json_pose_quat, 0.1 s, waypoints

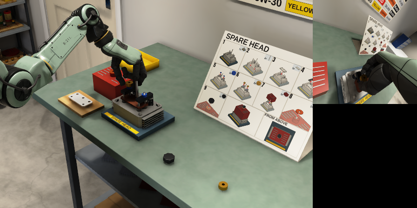R 724 205 139, 1 0 -100, 77 -64 0, 23, tips 20 35 148, 31 76 150, 8 77 149, -13 49 80. Base. Camera 111 -810 785, 49 69 -53, 81 -58 0
{"arm": {"position": [0.724, 0.205, 0.139], "rotation": [0.001, -0.906, -0.424, -0.004], "gripper": 0.023, "thumb": [0.020, 0.035, 0.148], "index": [0.031, 0.076, 0.150], "middle": [0.008, 0.077, 0.149], "ring": [-0.013, 0.049, 0.080]}, "base": [0.000, 0.000, 0.000]}

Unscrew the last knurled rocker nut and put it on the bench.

{"arm": {"position": [0.723, 0.204, 0.139], "rotation": [0.000, -0.879, -0.476, 0.001], "gripper": 0.019, "thumb": [0.020, 0.037, 0.148], "index": [0.031, 0.075, 0.150], "middle": [0.008, 0.074, 0.149]}}
